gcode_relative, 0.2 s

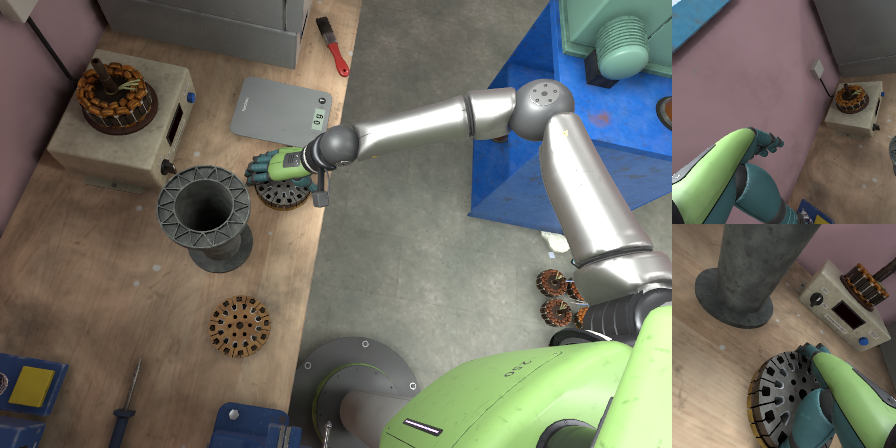R 588 -40 0, -3 -4 -100, 68 73 -5, 96, tips 15 -37 107, 21 130 107, 4 130 108, -13 131 104, -31 124 84. L 520 382 478, 0 0 -100, -98 -19 0, 96, tips 15 12 123, 21 -106 124, 4 -106 125, -13 -107 122, -28 -104 102. Camera 259 174 823, 23 -30 -93, -55 -82 13

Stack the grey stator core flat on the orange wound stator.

G4 P0
